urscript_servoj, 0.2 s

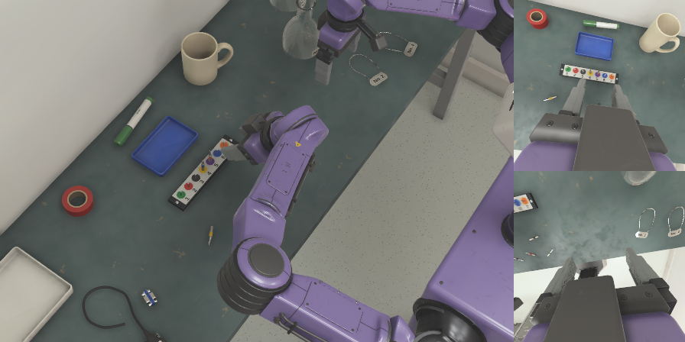R joints 87 50 110 95 38 137 172, 525 -250 195, 0 0 -100, 0 -100 0, 94. L joints 110 17 70 98 -93 -80 112, 588 1 147, 65 0 -76, 0 -100 0, 50. Torso joints 690. Camera 67 748 1546, 28 -44 -86, -82 -57 3
servoj([1.5134, 0.8794, 1.9175, 1.6611, 0.6557, 2.3939, 3.0094]) # right
rq_move(0) # right
servoj([1.9120, 0.3048, 1.2140, 1.7140, -1.6145, -1.4004, 1.9579]) # left
rq_move(120) # left
set_torso([0.690])

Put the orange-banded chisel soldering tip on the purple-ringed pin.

servoj([1.9132, 0.3045, 1.2177, 1.7125, -1.6088, -1.4061, 1.9559]) # left
